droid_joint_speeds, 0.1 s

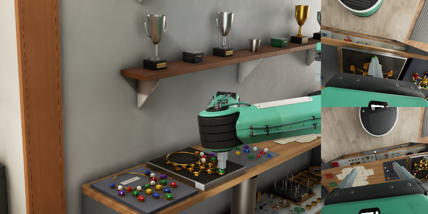R joints 111 41 -82 126 -64 98 -93, 402 -135 313, 0 0 -100, 0 100 0, 110. L joints 77 54 -88 112 80 -85 58, 533 261 50, 1 0 -100, -1 100 0, 0. Torso joints 591. Camera -387 1483 671, 68 -68 -27, -71 -71 2

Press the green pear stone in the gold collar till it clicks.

[0.00, 0.00, 0.00, -0.01, 0.00, 0.00, -0.01, 0.00, -0.05, -0.01, -0.02, -0.03, -0.04, 0.04, -0.01, 1.00, 0.000]
